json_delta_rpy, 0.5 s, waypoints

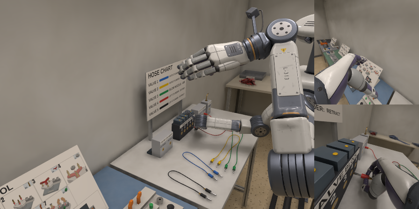R 628 -254 34, 42 -24 -87, -9 -97 23, 2, tips 18 34 106, 18 58 108, 7 45 63, -10 43 57, -22 42 52. L 342 434 615, 73 -16 -67, -41 -88 -24, 96, tips 15 12 123, 21 -106 124, 4 -106 125, -13 -107 122, -28 -104 102. Base. Camera 72 1041 773, 52 -77 -37, -83 -56 -1

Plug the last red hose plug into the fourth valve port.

{"right": {"position": {"x": 10.3, "y": -0.1, "z": 0.3}, "rotation": {"roll": 0.0, "pitch": -0.1, "yaw": 0.0}, "grip": 0.00, "thumb": {"thumb_x": 0.4, "thumb_y": 4.2, "thumb_z": -2.1}, "index": {"index_x": 0.9, "index_y": -5.3, "index_z": -2.5}, "middle": {"middle_x": 0.0, "middle_y": -0.2, "middle_z": 0.1}, "ring": {"ring_x": 0.0, "ring_y": 0.1, "ring_z": 0.0}, "little": {"little_x": 0.8, "little_y": -0.5, "little_z": -0.2}}, "left": {"position": {"x": -0.4, "y": -0.4, "z": 0.3}}}
